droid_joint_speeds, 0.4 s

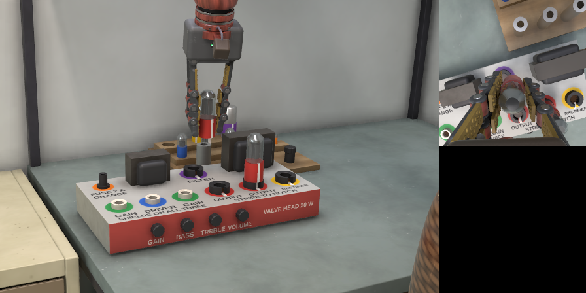R joints -16 23 30 84 -9 33 38, 664 152 154, 17 -4 -98, -26 -97 -1, 31. Torso joints 294. Base. Camera -405 690 505, 84 -44 -32, -46 -89 3

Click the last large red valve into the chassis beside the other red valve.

[-0.15, -0.25, 0.21, 0.33, -0.19, -0.23, 0.67, 0.83, 0.000, 0.000, 0.000, 0.000]
